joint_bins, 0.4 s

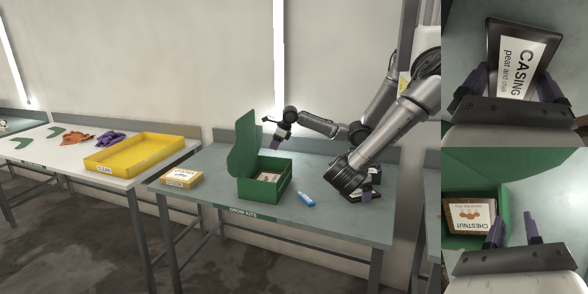R joints 21 2 -9 93 4 -87 7, 586 -187 154, 44 4 -89, 5 -100 -2, 35. L joints 39 12 -105 105 38 -80 -43, 201 -37 16, -7 -4 -100, -56 83 0, 90. Torso joints 489. Base. Camera 300 1194 710, 36 -86 -36, -93 -35 -9

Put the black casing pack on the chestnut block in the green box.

128 128 128 128 128 128 128 96 132 129 131 138 132 119 132 227 128 128 128 128
